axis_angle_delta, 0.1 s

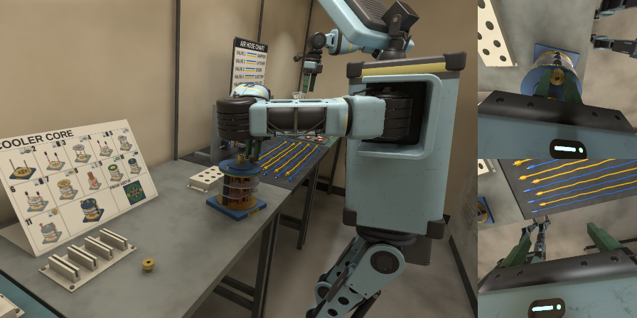R 339 -369 405, 0 0 -100, 0 -100 0, 110. L 396 76 179, 0 0 -100, -96 27 0, 25. Base. Camera 26 965 493, 41 -86 -32, -89 -45 9

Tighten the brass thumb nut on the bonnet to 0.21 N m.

right position: 0.0 0.0 0.0
left position: 0.0 0.0 0.0; rotation: -0.04 0.04 -1.00 8.5; gripper: 1.4
base: 0.0 0.0 0.0
